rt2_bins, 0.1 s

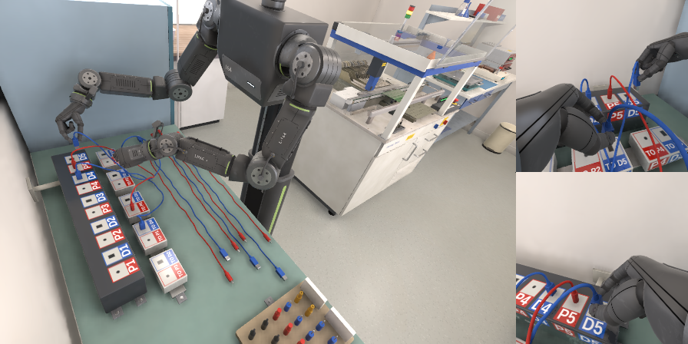R 548 -272 156, 0 62 -78, 100 -1 -1, 3, tips 12 29 104, 13 52 105, 6 37 54, -9 35 49, -18 34 45. L 445 -156 130, 12 -69 -71, -99 -4 -13, 3, tips 13 -28 104, 13 -51 105, 5 -37 53, -8 -36 47, -18 -35 43. Base. Camera 611 612 743, -56 -53 -64, -77 61 18

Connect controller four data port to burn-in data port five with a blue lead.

0 129 128 124 131 128 129 255 128 128 128 128 128 128 128 128 128 128 128 128 128 128 128 132 125 120 128 134 128 255 128 128 128 128 128 128 128 128 128 128 128 128 128 128 128 128 128 128
